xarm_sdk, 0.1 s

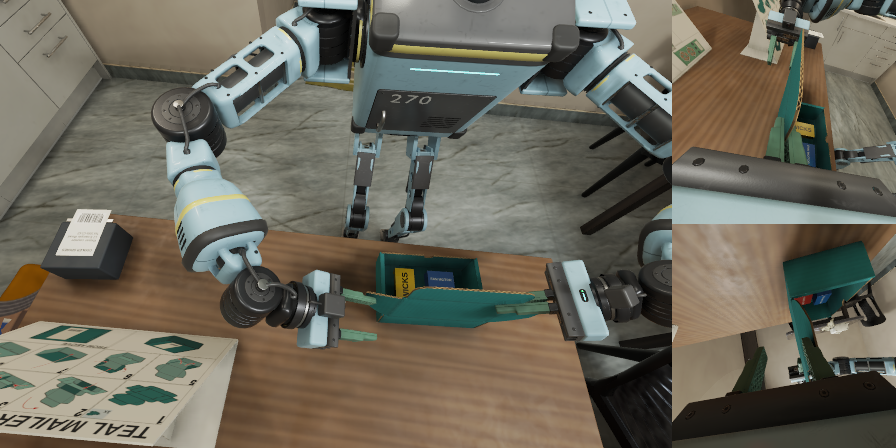R 590 -150 960, 0 86 -51, -100 0 1, 49. L 568 71 999, -1 -86 -50, -100 1 0, 3. Base. Camera 705 -225 1497, -48 2 -87, -3 100 4
right.set_servo_cartesian([590.4, -149.9, 960.0, 178.8, 59.6, -91.3])
right.set_gripper_position(382)
left.set_servo_cartesian([567.6, 71.2, 998.8, 179.4, -59.9, -90.3])
left.set_gripper_position(20)
base.move(0.0, 0.0, 0.0)

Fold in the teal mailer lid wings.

right.set_servo_cartesian([575.2, -140.6, 960.0, 178.5, 59.6, -91.3])
right.set_gripper_position(386)
left.set_servo_cartesian([568.5, 71.3, 998.5, 179.5, -59.9, -89.5])
left.set_gripper_position(0)
base.move(-0.2, 0.1, 0.0)
